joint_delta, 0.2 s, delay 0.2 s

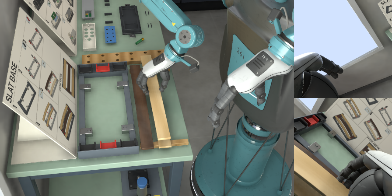R joints 114 27 -110 132 60 -94 128, 433 -111 77, -1 0 -100, 94 -35 -1, 31, tips 15 23 125, 23 69 125, 4 70 125. L joints 118 53 -50 105 83 -115 46, 469 289 397, 0 0 -100, -100 0 0, 96, tips 15 12 123, 21 -106 124, 4 -106 125. Torso joints 229. Base. Camera 876 658 961, -33 -61 -72, -89 46 2

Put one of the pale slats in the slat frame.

R501563476314474636296485t505541482i497472489m500485494 L498502500503500501501500 T501 B500500500
